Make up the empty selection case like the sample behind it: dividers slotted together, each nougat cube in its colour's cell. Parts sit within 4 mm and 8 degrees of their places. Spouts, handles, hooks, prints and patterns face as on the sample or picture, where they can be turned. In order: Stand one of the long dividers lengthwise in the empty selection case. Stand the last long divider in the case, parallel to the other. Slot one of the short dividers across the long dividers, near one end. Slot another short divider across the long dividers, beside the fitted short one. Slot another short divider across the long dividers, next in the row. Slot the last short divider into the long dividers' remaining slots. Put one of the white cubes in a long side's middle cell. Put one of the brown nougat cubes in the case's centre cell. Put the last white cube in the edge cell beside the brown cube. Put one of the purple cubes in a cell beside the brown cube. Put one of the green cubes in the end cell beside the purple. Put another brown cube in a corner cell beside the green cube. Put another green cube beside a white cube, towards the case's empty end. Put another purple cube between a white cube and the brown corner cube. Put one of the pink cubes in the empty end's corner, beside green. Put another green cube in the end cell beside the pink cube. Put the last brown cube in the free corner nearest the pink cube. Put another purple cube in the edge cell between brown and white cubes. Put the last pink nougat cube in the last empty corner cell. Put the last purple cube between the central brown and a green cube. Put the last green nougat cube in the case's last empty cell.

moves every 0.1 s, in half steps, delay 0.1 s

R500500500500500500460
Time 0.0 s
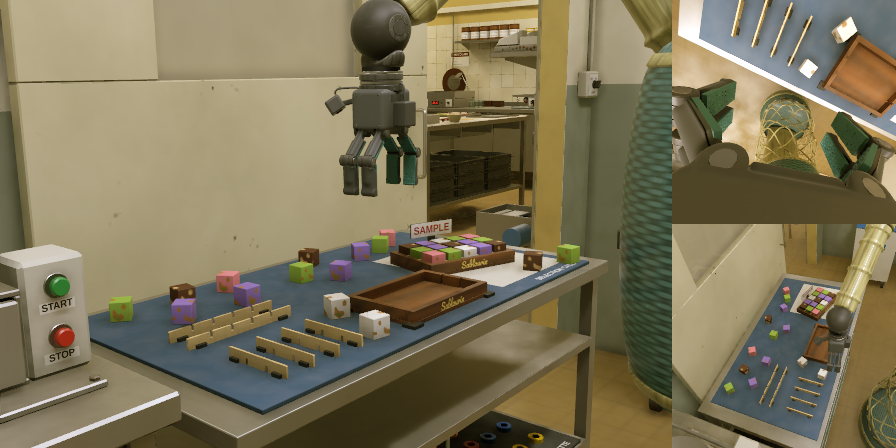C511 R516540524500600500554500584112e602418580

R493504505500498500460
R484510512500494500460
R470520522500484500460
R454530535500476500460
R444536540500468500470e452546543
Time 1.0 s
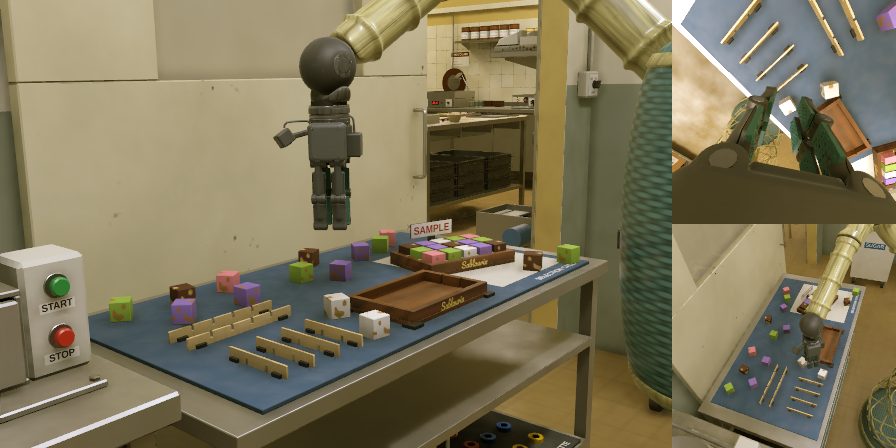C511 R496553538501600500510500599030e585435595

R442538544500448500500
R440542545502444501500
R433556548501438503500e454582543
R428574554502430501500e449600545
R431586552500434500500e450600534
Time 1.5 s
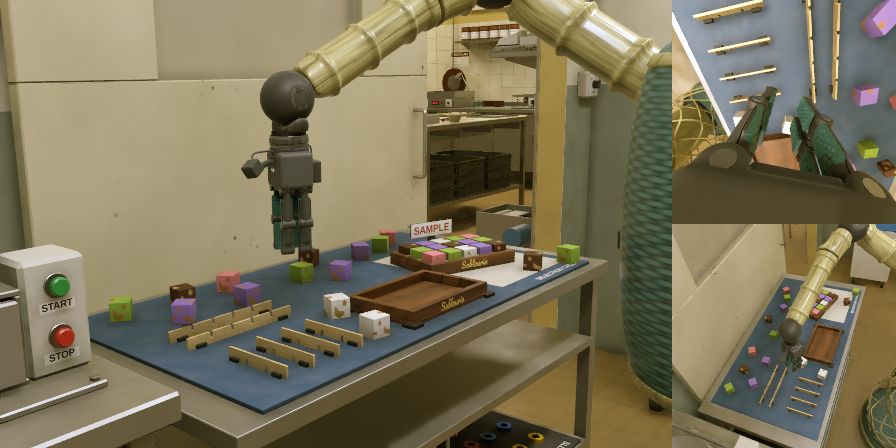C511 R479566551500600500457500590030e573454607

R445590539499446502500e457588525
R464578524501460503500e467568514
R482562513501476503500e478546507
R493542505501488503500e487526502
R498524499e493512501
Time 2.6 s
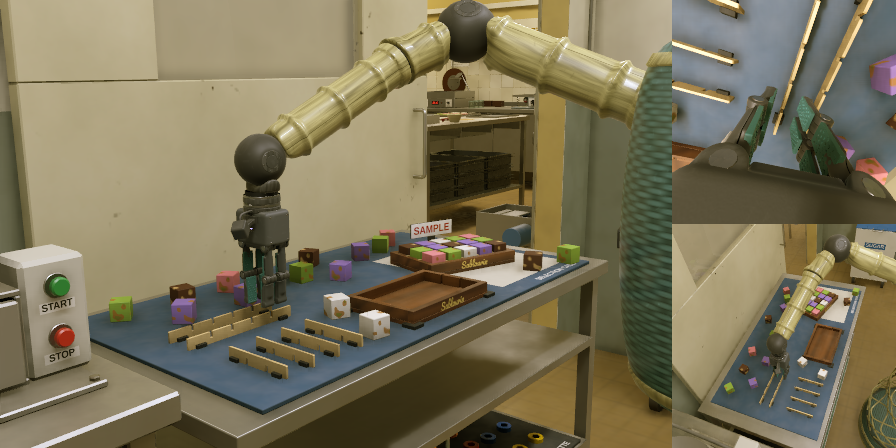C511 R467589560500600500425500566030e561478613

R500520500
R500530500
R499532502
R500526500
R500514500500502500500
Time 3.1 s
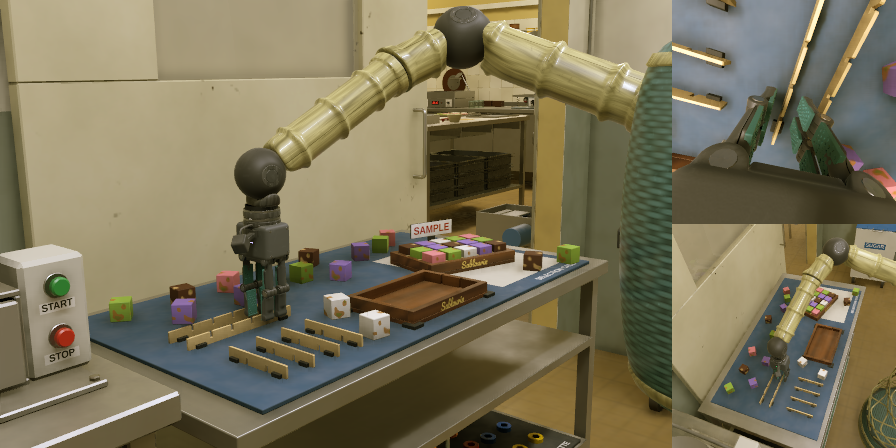C511 R467596560500600500425500566030e560481612

R500506500
hold
hold
R500500500500500500470
hold
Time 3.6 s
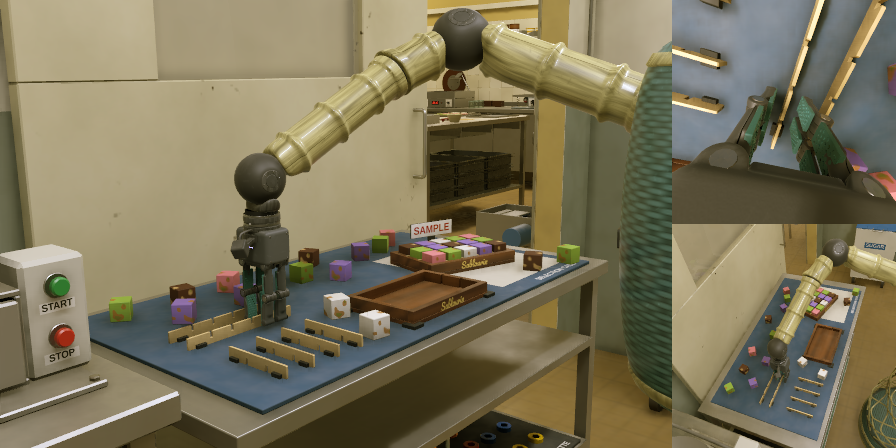C511 R467597560500600500426500567030e559482612

hold
hold
hold
hold
hold
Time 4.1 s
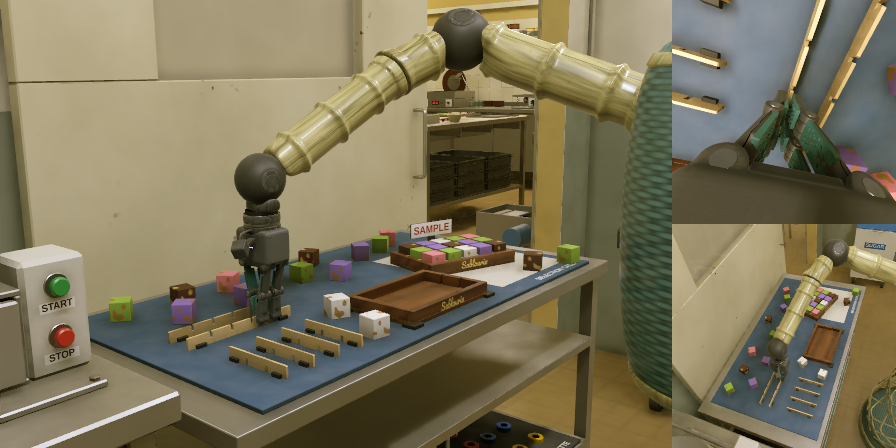C511 R467597560500600500426500567004e559482612

hold
R504484500e506496506
R512466504e517482511
R537450515e537460524
R570444526e558444540
R597456539e577442555
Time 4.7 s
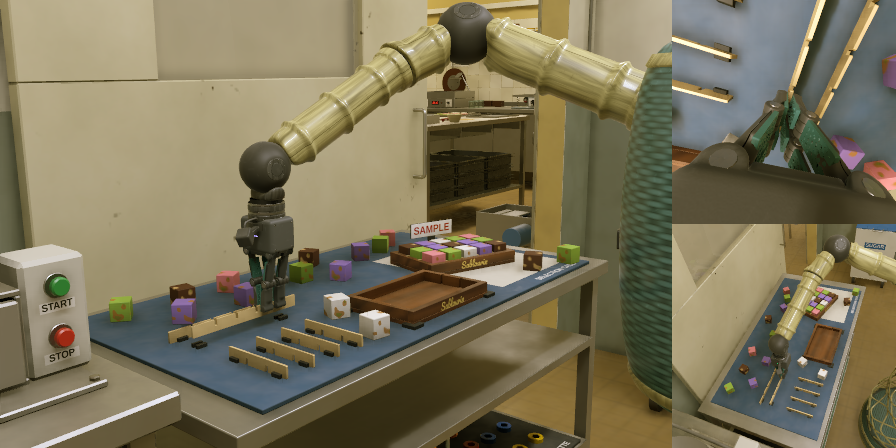C511 R471591561500600500426500567004e563477615

R615474548e587450562
R623490550e590460564
R625498551e590464560
R627502552e592470556
R626500549e597474556
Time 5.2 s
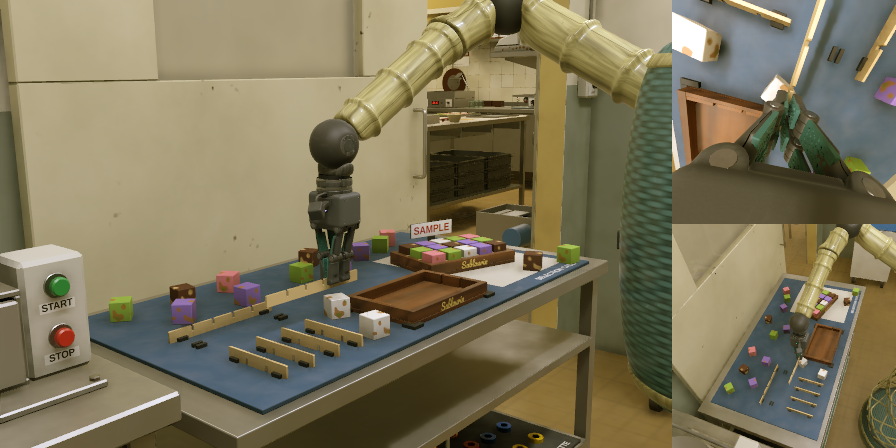C511 R501585574499600500426499567004e587464631

R627500550e601478554
R625502551e604482551
R619504548e603490546
R612506544e598496541
R589510534e577500530
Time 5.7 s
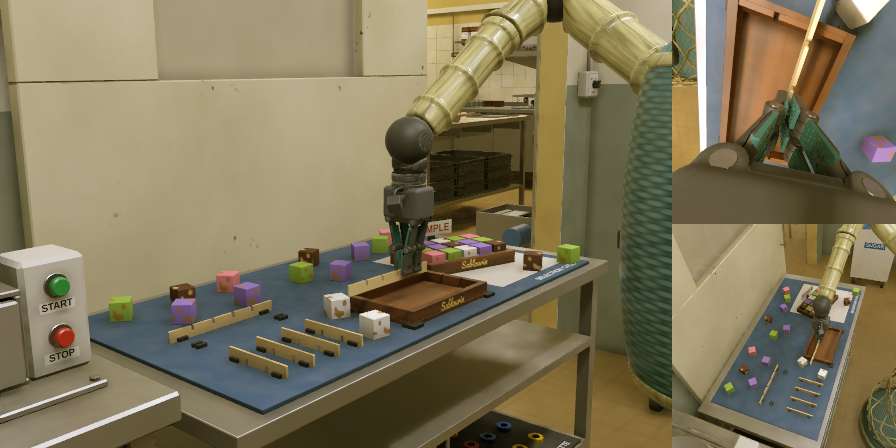C511 R535585588499600500426499567004e615458646

R560514523e549504519
R532514513
R513510505501498498500
R505506503
hold
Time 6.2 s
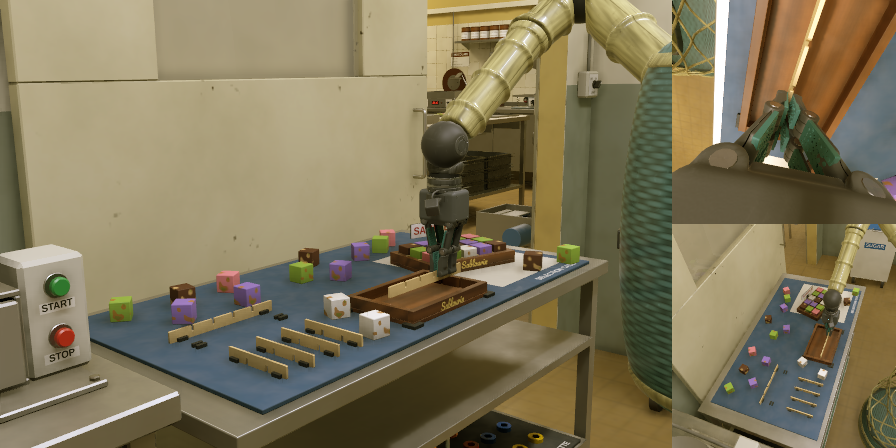C511 R549588593500600500425500566004e628459651

hold
hold
R499500497
hold
hold
R500500500
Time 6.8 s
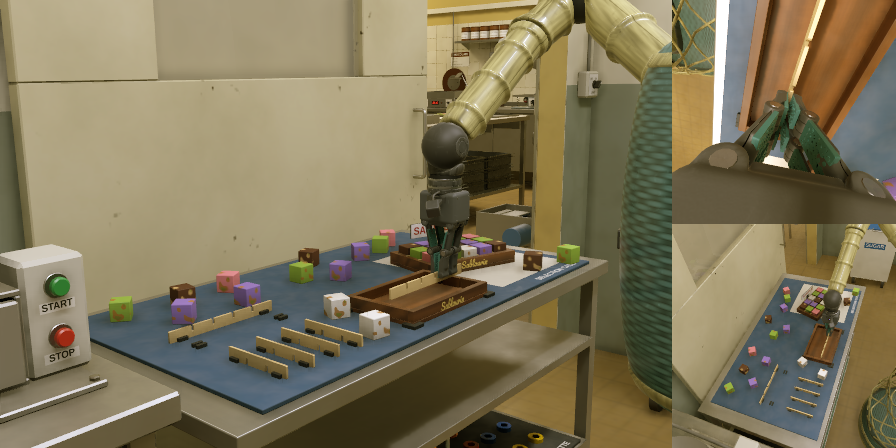C511 R550588594500600500425500566004e628459651

hold
R501500494504502497500
R503500490506502494500
R500504491506500494500
R500506496504500497500
R499508497
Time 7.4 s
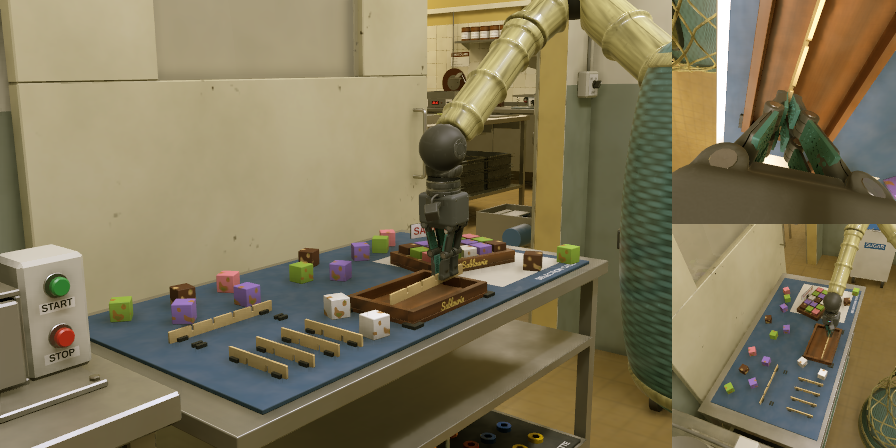C511 R550589592503600503426500567004e624457648

R497506496
R497508496497500501500
R498514499496500503500
R500520500495500504500
R502522501e503520515
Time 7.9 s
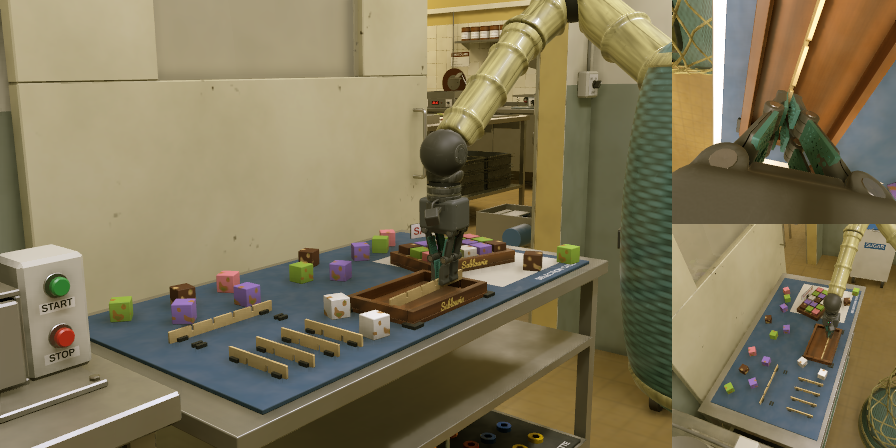C511 R550592592502600502426500567004e622458649

R502520501496500503500e502518513
R500516500e497510505
Re497502501
hold
hold
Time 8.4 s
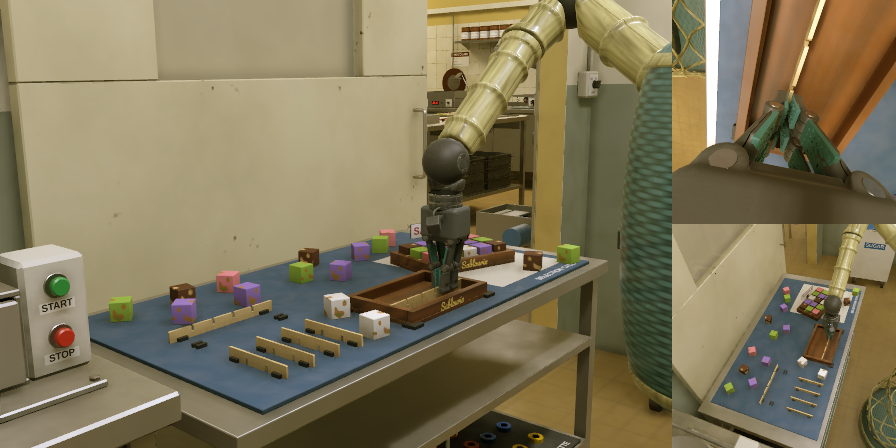C511 R550595592500600500426500567004e622461651

hold
R500502500500500500510
R500502500500500500509
R500500500
hold
hold
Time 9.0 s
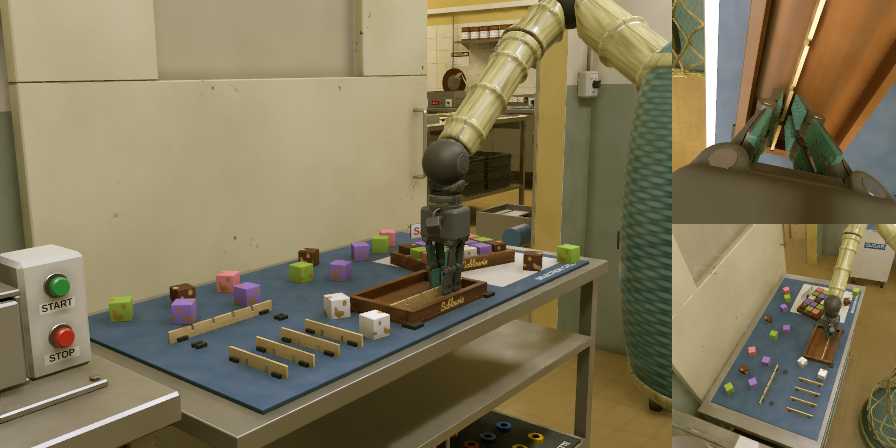C511 R550596592500600500426500567015e622461651

hold
hold
hold
R501486498
R495470497500500500515e514490499
R468458492e496488491
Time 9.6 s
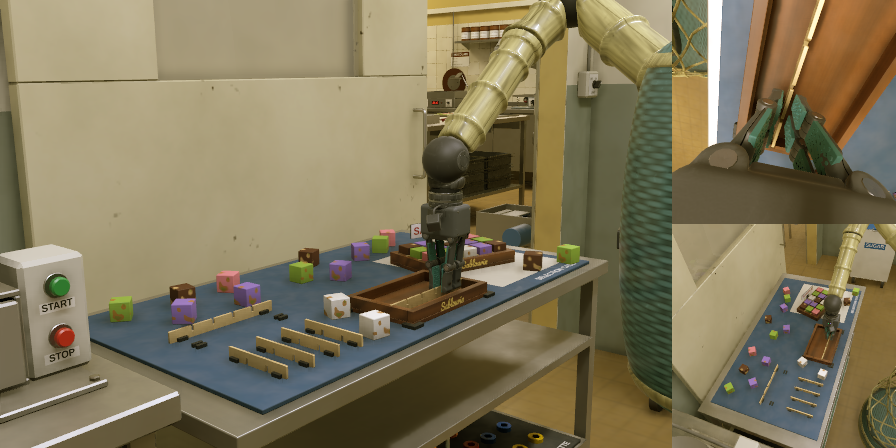C511 R550593592500600500426500567015e623461651

R436456484e468488479
R405468474e435494470
R385484468e412506464
R378494469e405514461
R380498470e406522459
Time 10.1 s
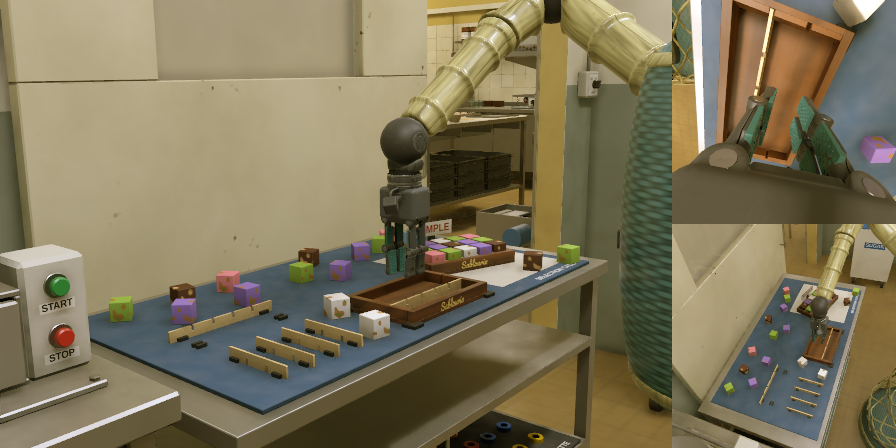C511 R527585586501600500426501567030e611459644

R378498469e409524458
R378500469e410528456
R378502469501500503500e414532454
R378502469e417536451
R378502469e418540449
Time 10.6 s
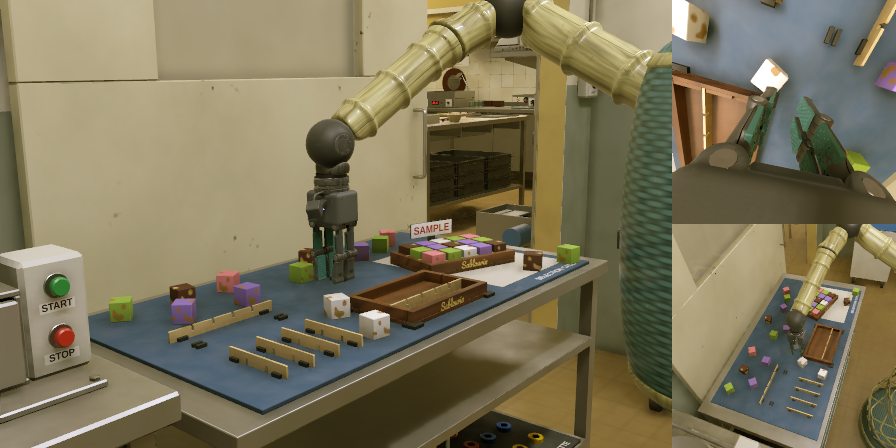C511 R494585578501600500426501567030e586466632

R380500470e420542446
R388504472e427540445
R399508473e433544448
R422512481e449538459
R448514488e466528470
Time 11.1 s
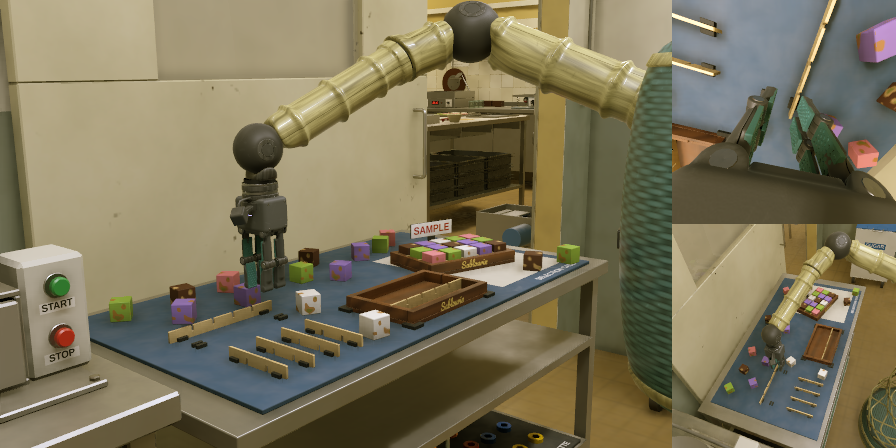C511 R464586569501600499426501567030e565478618

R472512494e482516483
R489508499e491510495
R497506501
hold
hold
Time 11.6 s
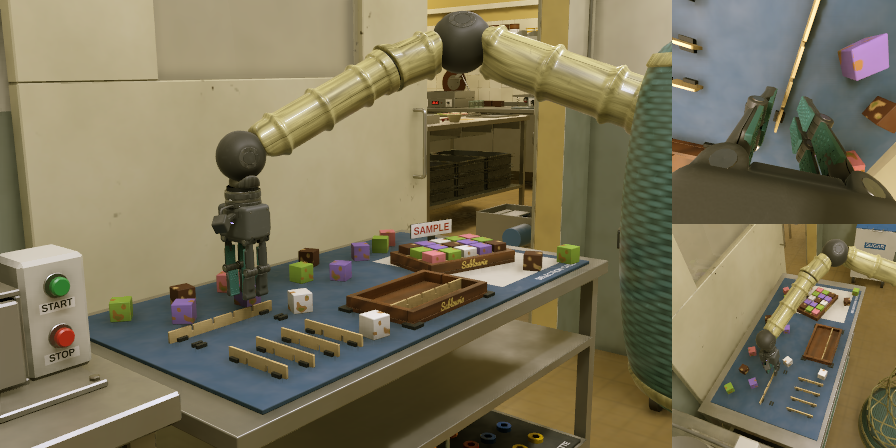C511 R458589568500600500426500567030e559483613

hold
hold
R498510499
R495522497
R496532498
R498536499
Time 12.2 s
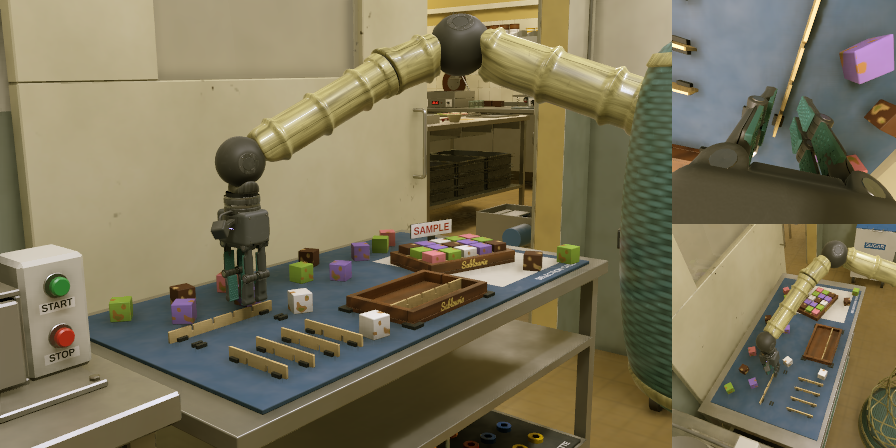C511 R458592568500600500426500567030e559484613

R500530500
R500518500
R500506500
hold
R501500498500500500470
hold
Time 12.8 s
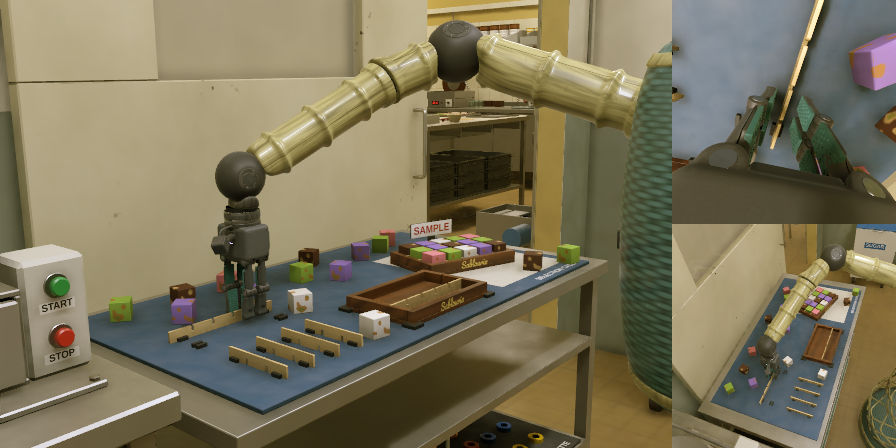C511 R458597568500600500426500567030e557487612

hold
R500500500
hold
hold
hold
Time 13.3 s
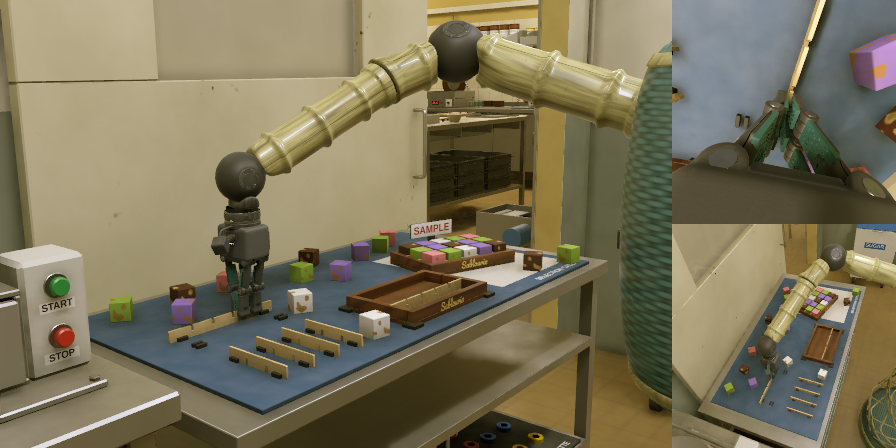C511 R458597568500600500426500567004e557487612

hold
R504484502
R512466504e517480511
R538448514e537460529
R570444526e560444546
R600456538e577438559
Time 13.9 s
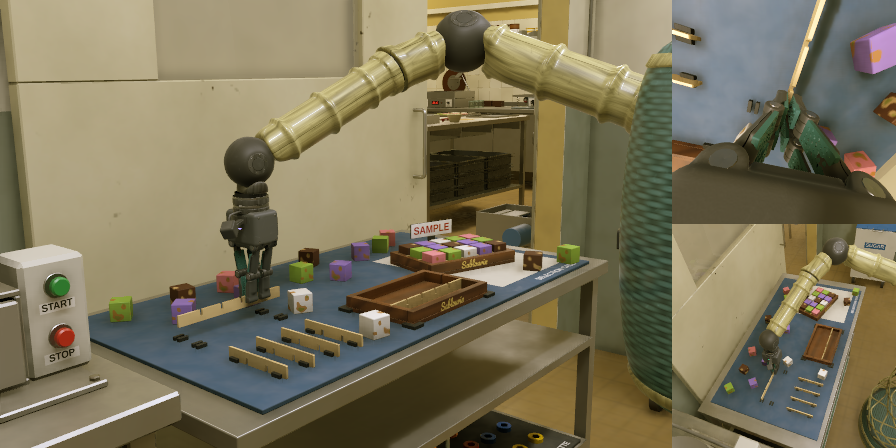C511 R464589570500600500426500567004e561483615

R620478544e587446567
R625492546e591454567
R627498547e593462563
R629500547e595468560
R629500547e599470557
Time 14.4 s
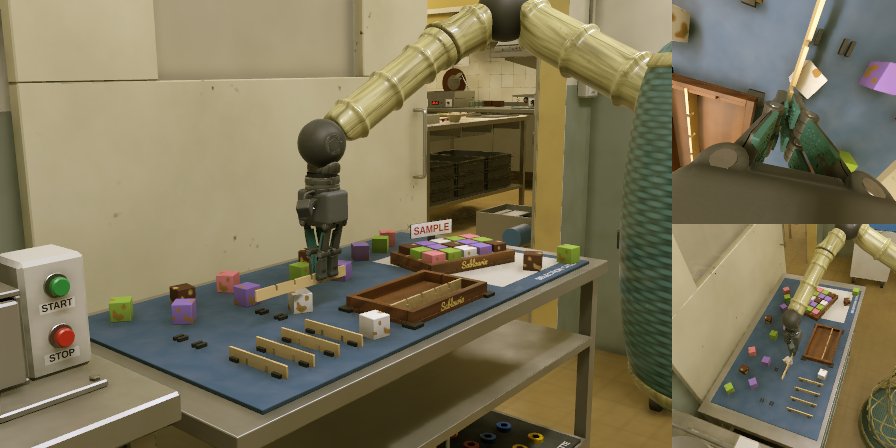C511 R496585582499600500426499567004e585468632

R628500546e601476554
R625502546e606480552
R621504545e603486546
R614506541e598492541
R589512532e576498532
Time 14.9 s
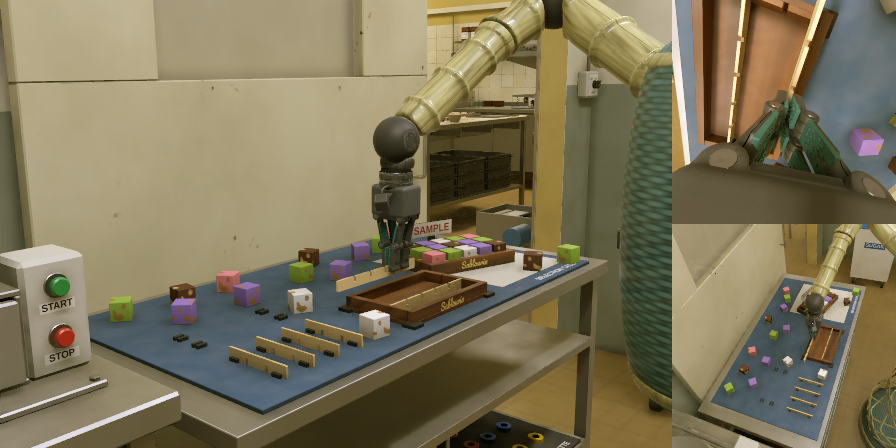C511 R530585595499600500426500567004e613461647

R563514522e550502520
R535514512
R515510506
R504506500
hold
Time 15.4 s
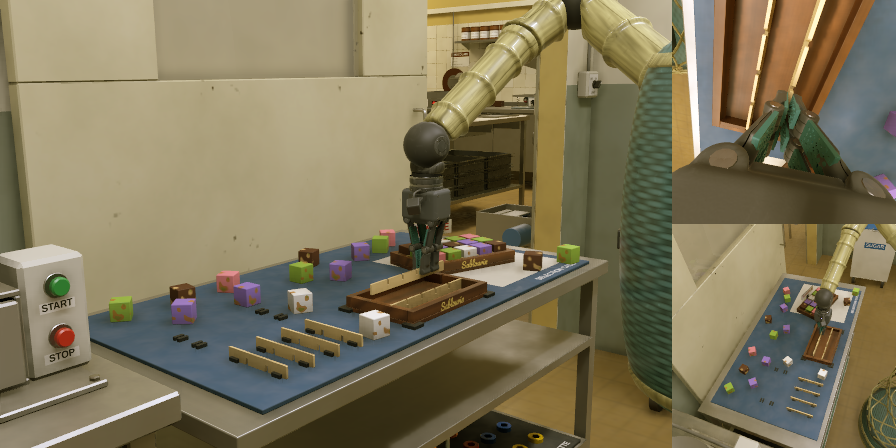C511 R542588600500600500426500567004e626462652

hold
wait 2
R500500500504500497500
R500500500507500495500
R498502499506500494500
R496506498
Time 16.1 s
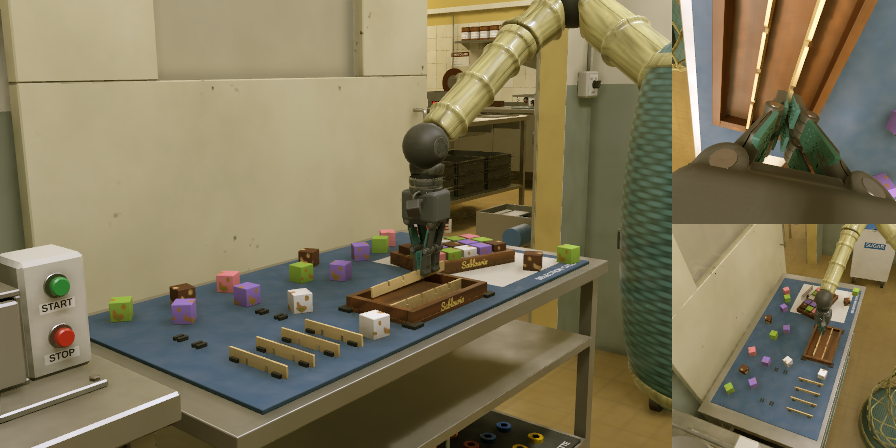C511 R542588600502600502426500567004e623460651

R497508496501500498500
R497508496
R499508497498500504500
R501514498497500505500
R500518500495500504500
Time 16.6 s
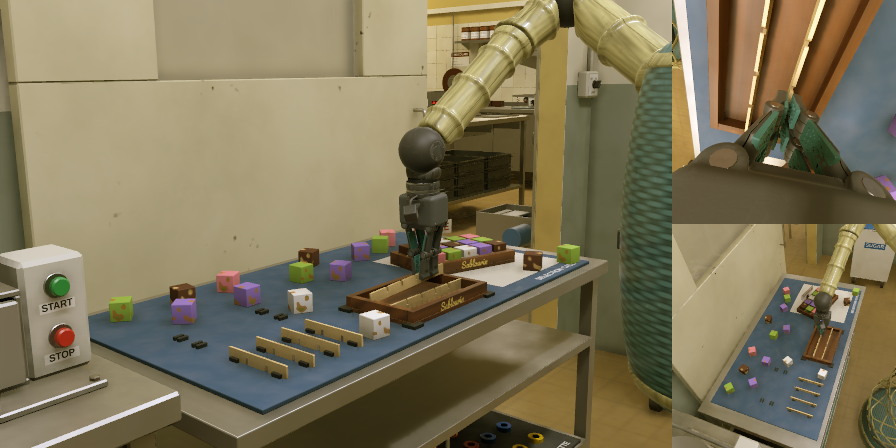C511 R541590599503600503426500567004e621461650

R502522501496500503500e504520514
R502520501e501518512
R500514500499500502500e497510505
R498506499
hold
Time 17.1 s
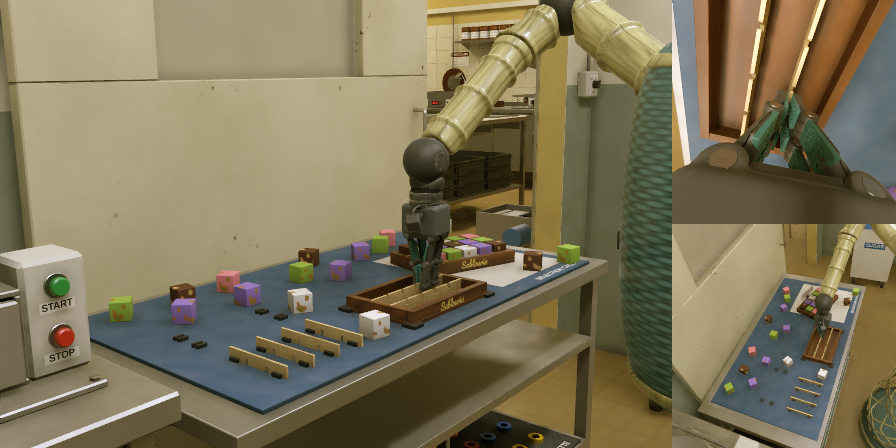C511 R542595600500600500426500567004e621465653

hold
R500502500500500500510
R500502500499500502509
hold
R500498500
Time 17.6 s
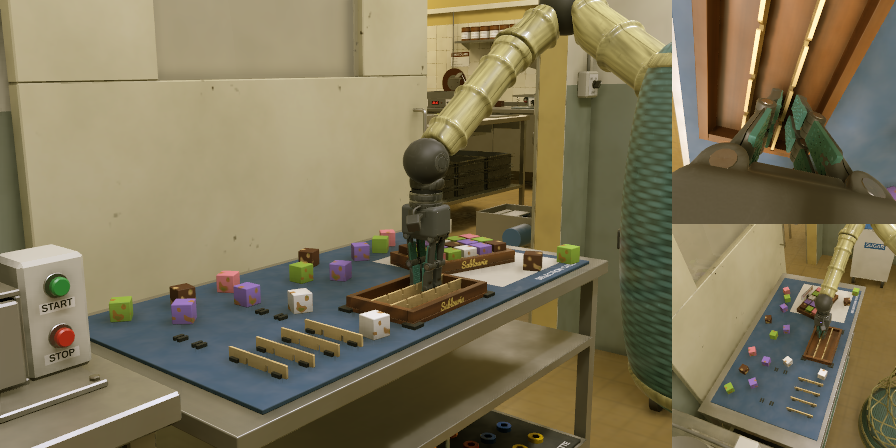C511 R541596600500600500426500567015e621465653

hold
hold
hold
hold
R500484500
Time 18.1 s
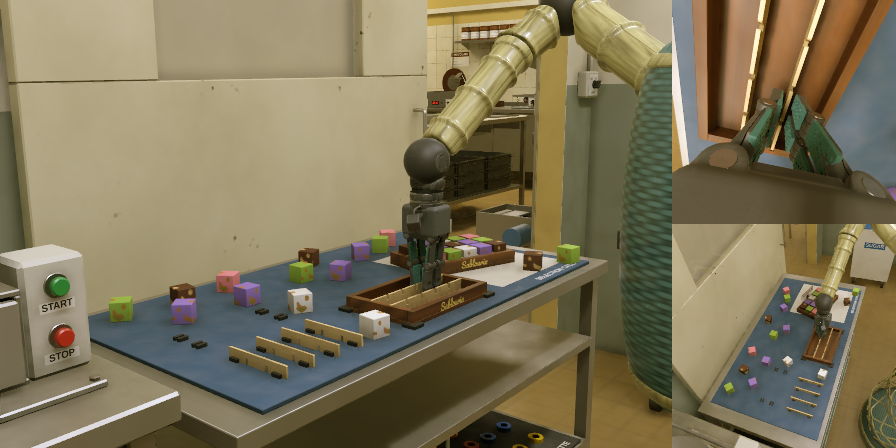C511 R542596600499600500426500567015e621465653

R496470495501498498515
R481458476501486498500
R461458454500470500500e472492485
R438468433500448500500e442504478
R424484416498432499500e414514470
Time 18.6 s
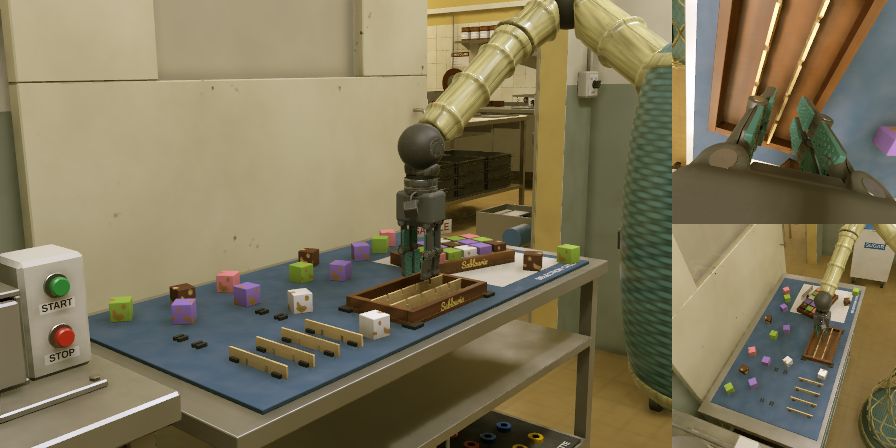C511 R537587595500600500418500558030e620462650

R420494412500424500500e405522465
R422498413500420500500e408528464
R424500416500418500500e411532464
R424500416499418502500e415536464
R421502415499418502500e415538459
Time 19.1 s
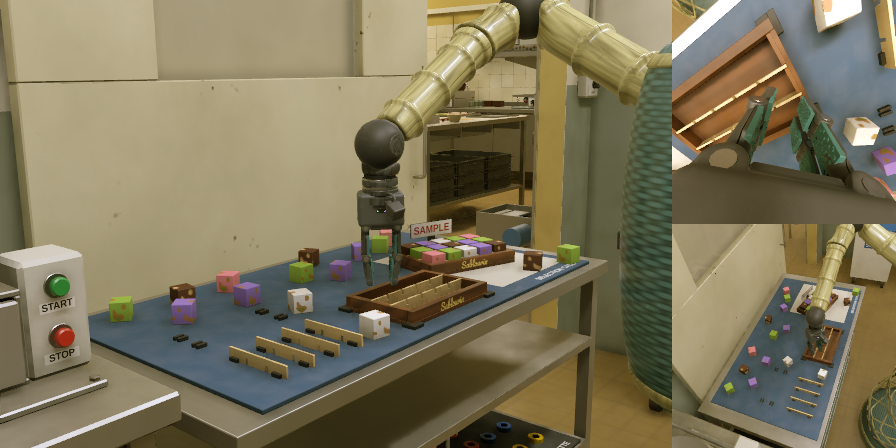C511 R517585572501600501401501490030e595468640

R421502415499422502500e416540453
R427504420499436502500e424534450
R438508430499452502500e436532454
R453512448499470502500e451528465
R467512464499482502500e466520475
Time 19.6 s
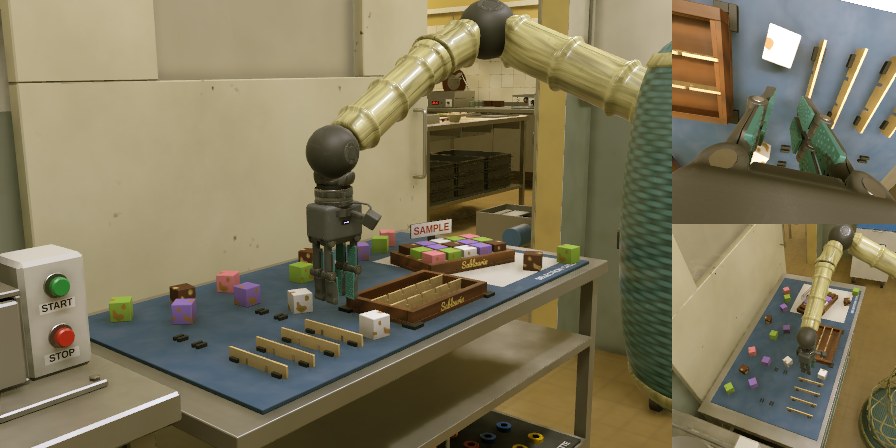C511 R497586549500600500427500431030e573477627

R483512482e481512485
R492510494
hold
R500500500500500500500
hold
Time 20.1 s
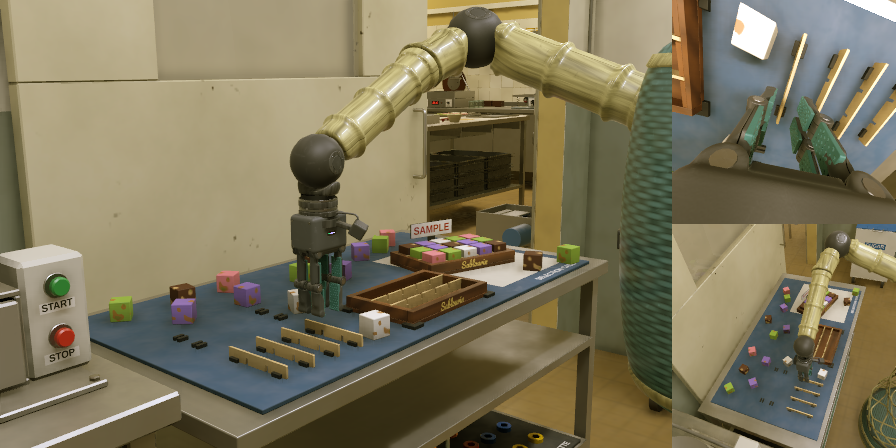C511 R492588544500600500433500426030e568481623

hold
hold
R504512497
R507522495
R505532496
R501534498
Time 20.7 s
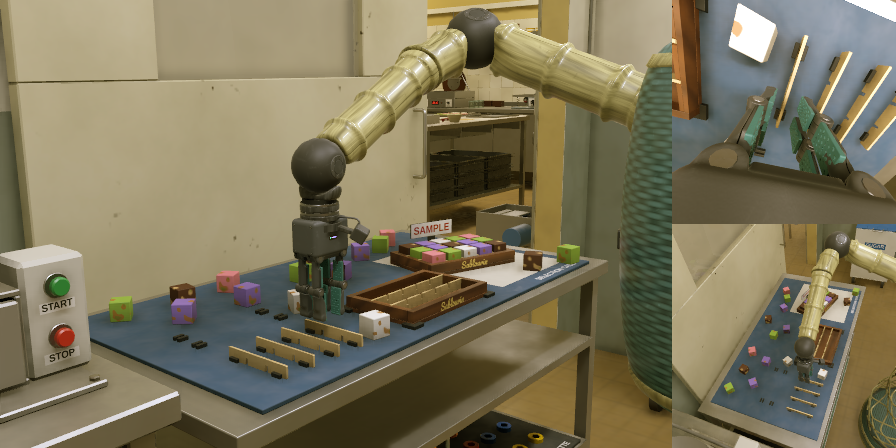C511 R493591544500600500433500426030e567481623

R500528500500498500500e494518503
R500518500e495514502
Re497506501
hold
hold
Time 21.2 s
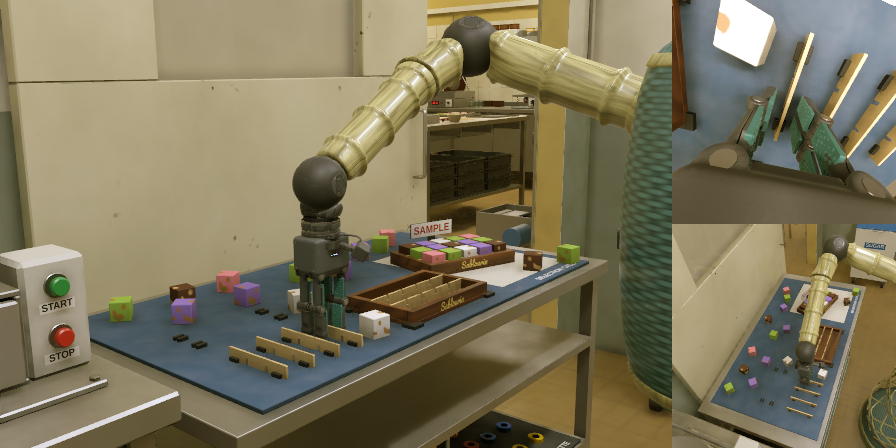C511 R493597543500600500434500425030e565485623

R502500501500500500470
hold
R500500500
hold
R500502500
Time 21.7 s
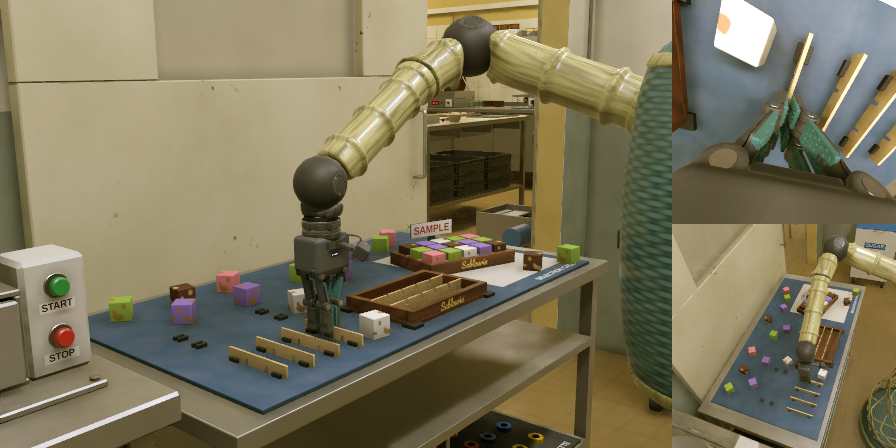C511 R493597543500600500434500425004e565485623

hold
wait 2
R502488501
R504470505
R516444517500500500500e531470519
R533430536e553462537
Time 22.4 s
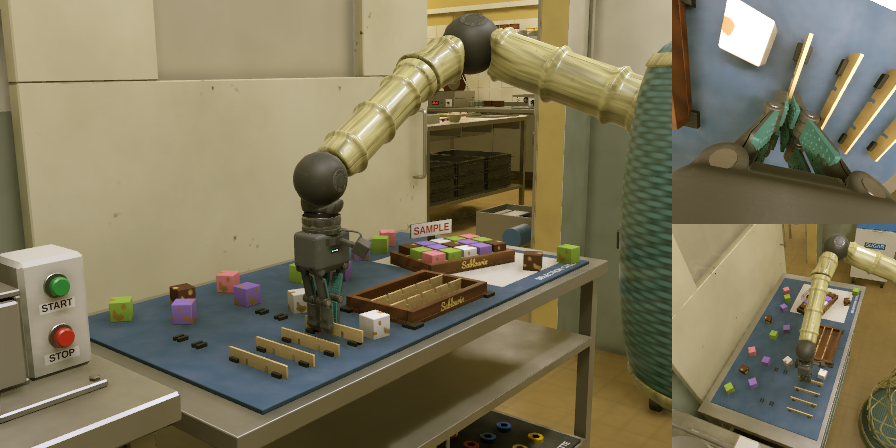C511 R493594544500600500433500425003e567483623

R556444562e572466557
R572468582e586476569
R581488591e594486575
R583496594e597492573
R583500594e601498570
